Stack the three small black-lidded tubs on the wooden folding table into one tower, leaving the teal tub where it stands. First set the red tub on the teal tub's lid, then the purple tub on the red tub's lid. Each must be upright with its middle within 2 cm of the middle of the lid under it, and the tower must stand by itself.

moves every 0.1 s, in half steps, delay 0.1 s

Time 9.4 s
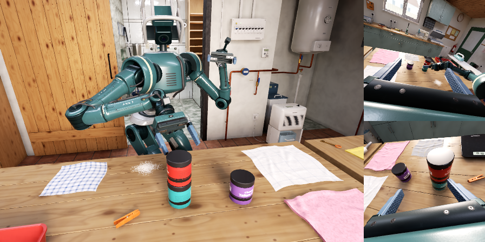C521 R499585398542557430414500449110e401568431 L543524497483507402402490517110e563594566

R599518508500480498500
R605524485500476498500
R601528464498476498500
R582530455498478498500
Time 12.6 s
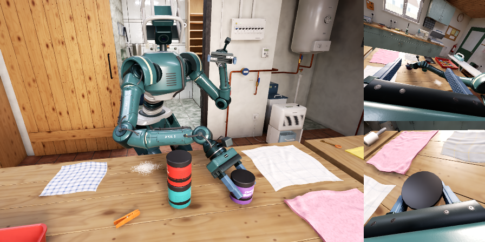C521 R545608374558556441429500430068e442587429 L543524497483507402402490517110e562594566

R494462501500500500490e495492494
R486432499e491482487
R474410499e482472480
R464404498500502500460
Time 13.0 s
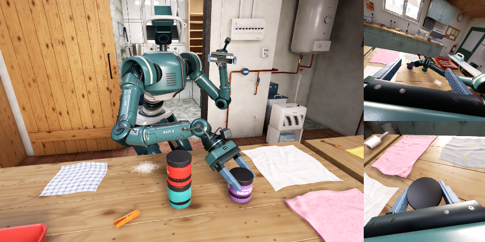C521 R543599374558556441429500430070e441586428 L543524497483507402402490517110e562594566

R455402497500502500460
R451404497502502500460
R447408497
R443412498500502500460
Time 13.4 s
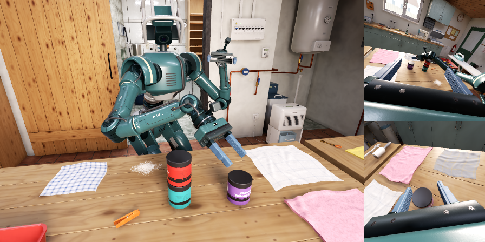C521 R534579374557556440428500431059e435577423 L543524497483507402402490517110e563594566

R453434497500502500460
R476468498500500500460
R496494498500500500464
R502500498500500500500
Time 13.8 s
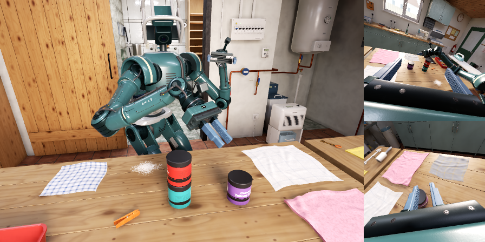C521 R526568374557556440427500431023e429570420 L543524497483507402402490517110e563594566

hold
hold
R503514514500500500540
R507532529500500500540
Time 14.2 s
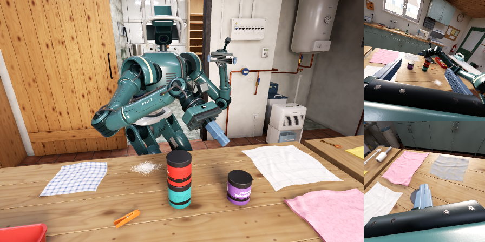C521 R526568374557556440427500431000e429570420 L543524497483507402402490517110e563594566

R510552543500500500540
R515564549500500500540
R518574540500500500540
R521574526500500500540
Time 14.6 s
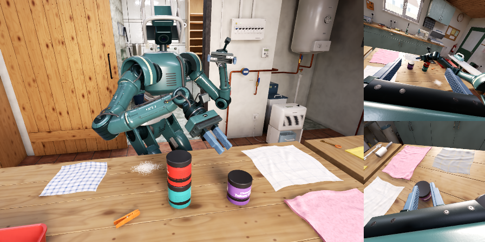C521 R529579383557556440427500431033e428574422 L543524497483507402402490517110e563594566

R519564512500498500540
R516546500500498500540
R510524495500500500540
R504508498500500500540
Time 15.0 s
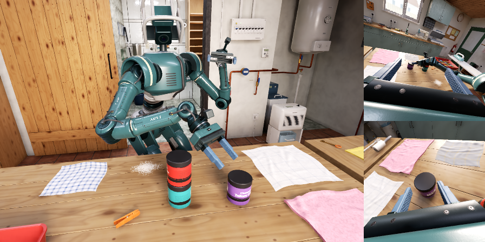C521 R533591384557556440428500431069e429580425 L543524497483507402402490517110e563594566

R500500500500500502537
hold
R500500500500500500500
hold
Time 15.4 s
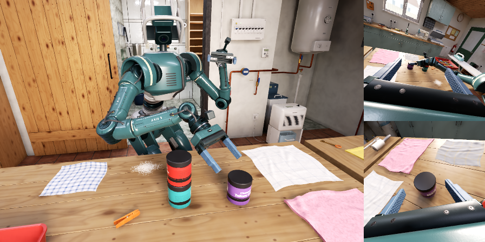C521 R533591384557557440428500431105e430580425 L543524497483507402402490517110e563594566

hold
R514524484e515516507
R529548469e529524511
R540566462e539526512
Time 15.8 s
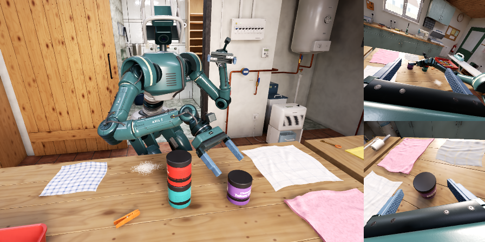C521 R535594382557556440428500431110e430581425 L543524497483507402402490517110e563594566

R540566462e541522512
R533556468e537518510
R524540477e527512507
R513518489e514506503
